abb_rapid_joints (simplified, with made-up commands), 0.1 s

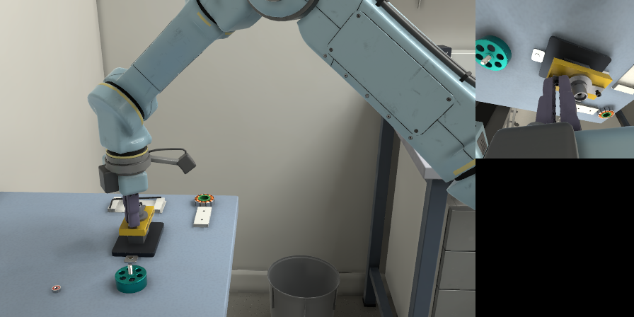R joints 32 47 6 86 -20 55 -71, 577 -282 63, 1 0 -100, 53 -85 1, 5. Torso joints 533. Base. Camera 360 487 502, 6 -92 -40, -100 -6 -1
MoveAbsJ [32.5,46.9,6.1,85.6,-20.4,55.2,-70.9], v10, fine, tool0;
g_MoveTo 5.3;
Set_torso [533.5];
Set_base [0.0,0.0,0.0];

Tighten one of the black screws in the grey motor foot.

MoveAbsJ [27.8,46.9,-1.3,85.2,-12.9,55.5,-47.0], v300, fine, tool0;
g_MoveTo 0.0;
Set_base [-0.1,0.0,0.0];
